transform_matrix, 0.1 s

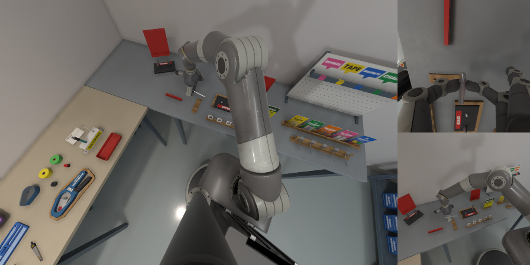R 479 508 87, 5 -2 -100, 98 17 4, 9, tips 0 -20 158, 30 100 175, 0 13 160, -30 108 170. Base. Camera -11 185 817, 31 18 -93, 50 -87 0
matrix: -0.171 0.984 0.048 0.479 0.985 0.172 -0.024 0.508 -0.031 0.043 -0.999 0.087; gripper: 0.009; thumb: 0.000 -0.020 0.158; index: 0.030 0.100 0.175; middle: 0.000 0.013 0.160; ring: -0.030 0.108 0.170
base: 0.000 0.000 0.000

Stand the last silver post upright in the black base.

matrix: -0.529 0.845 0.080 0.482 0.844 0.534 -0.056 0.498 -0.091 0.038 -0.995 0.096; gripper: 0.000; thumb: 0.000 -0.017 0.156; index: 0.030 0.100 0.174; middle: 0.000 0.007 0.157
